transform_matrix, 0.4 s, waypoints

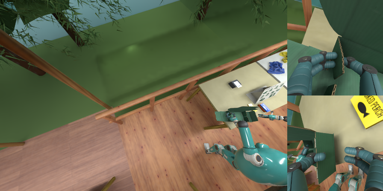R 558 -248 116, 33 58 -74, -2 -78 -62, 41, tips 0 -29 129, 12 29 131, -12 29 131. L 592 97 40, 88 8 -46, 21 -95 23, 0, tips 0 12 130, 12 -4 130, -12 -6 129. Base. Camera 213 1305 1616, 38 8 -92, 5 -100 -7
right matrix: 0.944 -0.017 0.331 0.558 -0.218 -0.782 0.584 -0.248 0.249 -0.623 -0.742 0.116; gripper: 0.041; thumb: 0.000 -0.029 0.129; index: 0.012 0.029 0.131; middle: -0.012 0.029 0.131
left matrix: 0.421 0.205 0.883 0.592 0.297 -0.952 0.079 0.097 0.857 0.229 -0.462 0.040; gripper: 0.000; thumb: 0.000 0.012 0.130; index: 0.012 -0.004 0.130; middle: -0.012 -0.006 0.129
base: 0.000 0.000 0.000

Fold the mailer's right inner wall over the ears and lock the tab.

right matrix: 0.942 -0.016 0.336 0.560 -0.237 -0.740 0.629 -0.187 0.239 -0.672 -0.701 0.073; index: 0.012 0.029 0.130; middle: -0.012 0.028 0.131
left matrix: 0.334 0.193 0.923 0.593 0.298 -0.950 0.091 0.100 0.894 0.245 -0.375 0.027; thumb: 0.000 0.000 0.122; index: 0.012 0.004 0.125; middle: -0.012 0.005 0.124
